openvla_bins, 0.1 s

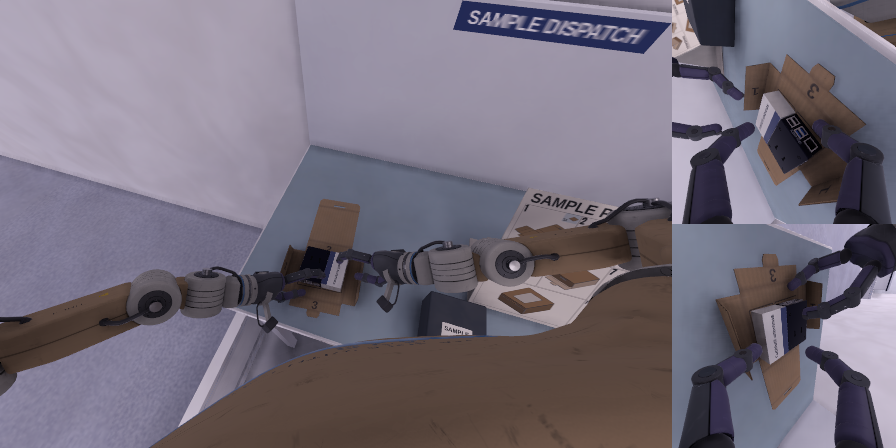R 35 102 597, -66 13 74, -64 -62 -46, 50, tips 0 -34 146, 0 33 147. L -63 144 616, 72 10 69, -59 60 54, 68, tips 0 42 146, 0 -43 147. Base. Head -18 57. Camera 643, 0 -54 -84

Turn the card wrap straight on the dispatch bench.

128 128 128 128 128 128 102 128 128 128 128 128 128 128 128 129 127 127 128 142 128 128 128 128 128 128 128 128 128 128 128
